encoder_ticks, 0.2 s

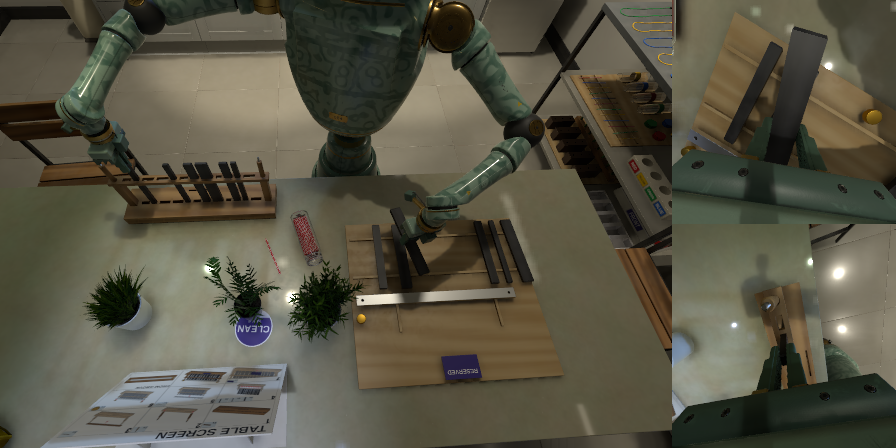R joints 90 58 -103 59 121 -87 -86, 522 -514 226, 2 -1 -100, -92 -39 -2, 9. L joints 34 59 -52 101 93 -86 -82, 398 319 104, 1 -19 -98, -64 75 -15, 33. Torso joints 400. Base. Camera 899 243 1013, -46 -14 -88, -34 94 2
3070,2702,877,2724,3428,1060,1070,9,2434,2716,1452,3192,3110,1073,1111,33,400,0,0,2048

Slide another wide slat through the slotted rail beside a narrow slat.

3059,2697,878,2718,3423,1072,1065,28,2462,2671,1461,3200,3172,1086,1267,23,400,0,0,2048
